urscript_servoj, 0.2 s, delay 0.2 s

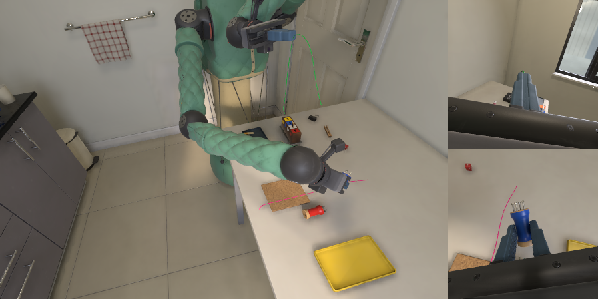R joints 62 15 -40 63 -95 87 -82, 991 -8 109, -5 73 -69, 91 31 26, 23. L joints 135 4 -125 110 -145 97 -55, 802 -104 471, 95 25 16, 26 -97 0, 0. Torso joints 600. Camera 1303 -390 647, -72 14 -68, 28 96 -10
servoj([1.0814, 0.2531, -0.6923, 1.0927, -1.6502, 1.5183, -1.4306]) # right
rq_move(202) # right
servoj([2.3542, 0.0661, -2.1819, 1.9118, -2.5307, 1.6966, -0.9545]) # left
rq_move(255) # left
set_torso([0.600])

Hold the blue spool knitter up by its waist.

servoj([0.9458, 0.3030, -0.5201, 1.2510, -1.4423, 1.5425, -1.3236]) # right
rq_move(255) # right
servoj([2.3548, 0.0673, -2.1816, 1.9115, -2.5302, 1.6954, -0.9551]) # left
rq_move(254) # left
set_torso([0.599])
